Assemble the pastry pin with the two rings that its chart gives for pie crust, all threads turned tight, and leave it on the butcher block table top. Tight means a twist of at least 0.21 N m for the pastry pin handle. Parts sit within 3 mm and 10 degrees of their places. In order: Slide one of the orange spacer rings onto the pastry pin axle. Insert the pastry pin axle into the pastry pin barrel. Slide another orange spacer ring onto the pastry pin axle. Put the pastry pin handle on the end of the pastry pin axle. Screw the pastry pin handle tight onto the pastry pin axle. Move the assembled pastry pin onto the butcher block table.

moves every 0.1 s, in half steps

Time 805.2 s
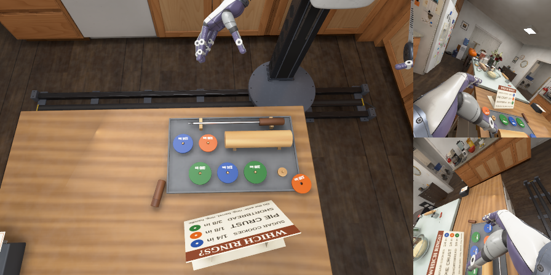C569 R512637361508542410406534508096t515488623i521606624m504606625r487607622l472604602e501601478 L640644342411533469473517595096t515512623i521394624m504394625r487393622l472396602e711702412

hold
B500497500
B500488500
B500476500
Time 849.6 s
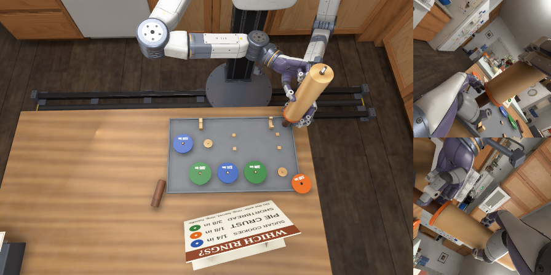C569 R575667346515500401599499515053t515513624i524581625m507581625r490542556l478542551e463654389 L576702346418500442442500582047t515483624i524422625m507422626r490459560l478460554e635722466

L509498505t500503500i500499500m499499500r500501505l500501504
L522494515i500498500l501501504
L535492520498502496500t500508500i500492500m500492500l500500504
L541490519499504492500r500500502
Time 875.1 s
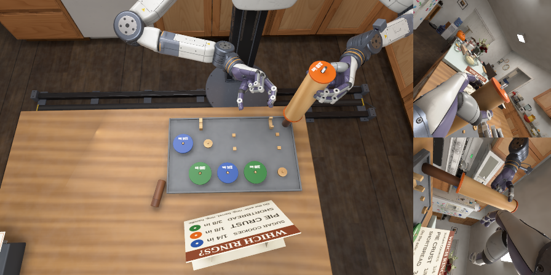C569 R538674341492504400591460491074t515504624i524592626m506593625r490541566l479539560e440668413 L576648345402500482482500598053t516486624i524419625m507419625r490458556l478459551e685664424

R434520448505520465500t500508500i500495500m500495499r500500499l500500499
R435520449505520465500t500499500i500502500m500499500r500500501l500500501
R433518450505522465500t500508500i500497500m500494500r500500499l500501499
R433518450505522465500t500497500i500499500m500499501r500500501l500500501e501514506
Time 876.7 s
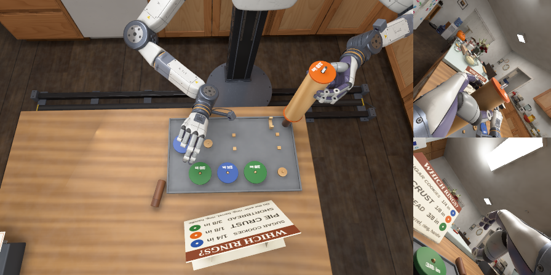C569 R487689305460542419502412453055t515513624i524583625m506582625r490540566l479539559e446679413 L576648345402500482482500598053t516486624i524419625m507419625r490457556l478458551e685665424

R462510468503522466500
R465510469503522466500t500503500m500499500
R465510469503522466500t500501500i500499500e524504481
R467508473501522467500t500503500
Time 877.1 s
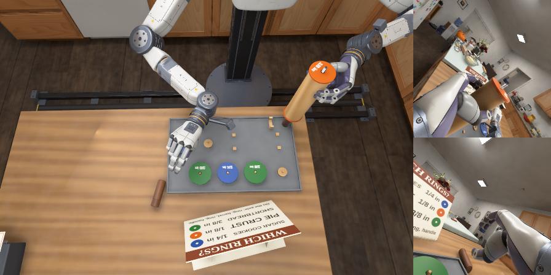C569 R479691299460553426474415453054t515513624i524582625m506582625r490540566l479539559e451682410 L576648345402500482482500598053t516486624i524419625m507419625r490457556l478458551e685665424

R469508474501522467500t500499500i500499500m500499500
R472508475500524465500t500502500i500499500
R475506476500524465500t500507500i500496500m500497500r500500498l500500499
R477506477501522467500t500502500i500499500m500499500r500500501l501500500
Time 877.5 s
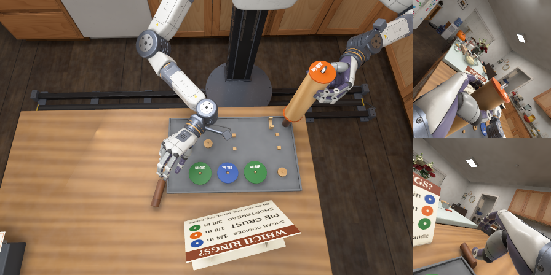C569 R473693294462563432447425460050t515515624i524580625m506581625r490540566l479539559e457683406 L576648345402500482482500598053t516486624i524419625m507419625r490457556l478458551e685664424

R477506477501522467500t500506500i500496500m500497500r500500499l500500499
R478506479501522467500t500497500i500499500m500499500r500500501l500500501
R481506480501524467500e530492474
R481504482501524467500t500497500
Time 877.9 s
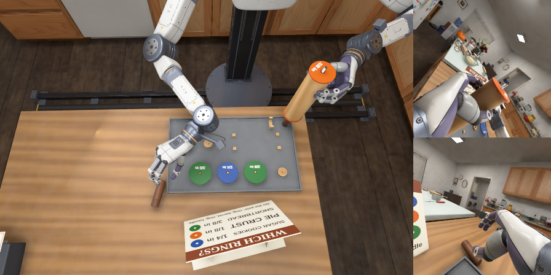C569 R469695290468572438426441470046t515517624i524578625m506578625r490540566l478539560e463683401 L576648345402500482482500598053t516486624i524419625m507419625r490457556l478458551e685665424

R481504482501524467500
R481506482501522467500t500501500i500499500m500499500
R481506482501522467500
R481506482501522467500t500503500
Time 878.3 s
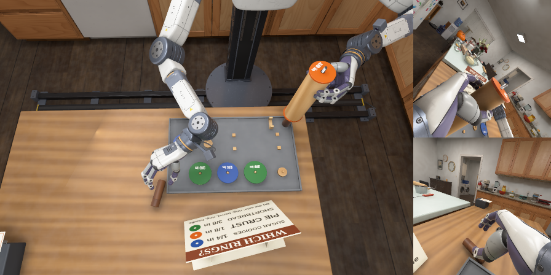C569 R465696287476578443410460483047t515516624i524577625m506578625r490540566l478539560e469681396 L576648345402500482482500598053t516486624i524419625m507419625r490457556l478458551e685665424

R481506482501524467500t500507499i500497500m500497500r500500498l501500498
R482508484500524470500t500502500i500499500m500499500r500501500l501500500
R482508484500522470500t500499500m500499500r500500501
R482510484500520470500t500498500i500499500m500499500r500500501l500500501
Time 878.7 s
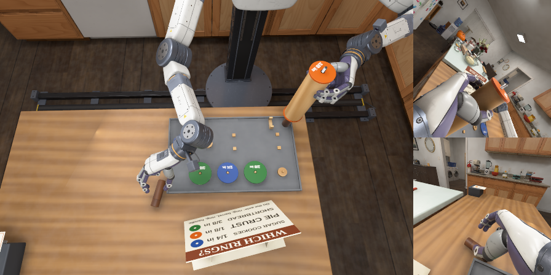C569 R462698284486583446402482498041t515519624i524576625m506576625r490541566l479539559e476676391 L577648345402500482482500598053t516486624i524419625m507419625r490457556l478458551e685665424

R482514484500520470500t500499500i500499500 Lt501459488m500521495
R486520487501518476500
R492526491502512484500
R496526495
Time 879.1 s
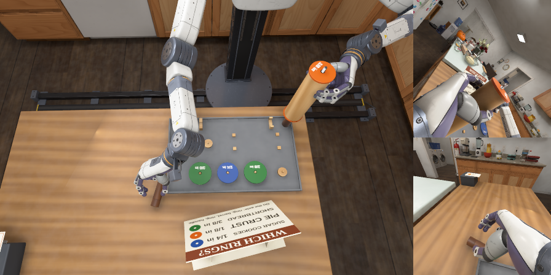C569 R459702281494585447400499510042t515518624i524575625m506575625r490540566l479539560e481671387 L576648345402500482482500598053t516486624i525419625m508419625r490457556l478458551e685665424

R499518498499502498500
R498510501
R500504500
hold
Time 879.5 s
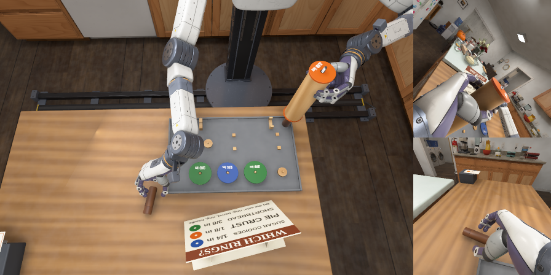C569 R459704281494585447401500511042t515518624i524575625m506575625r490540566l479539560e481671387 L576648345402500482482500598053t516486624i525419625m508419625r490457556l478458551e685664424

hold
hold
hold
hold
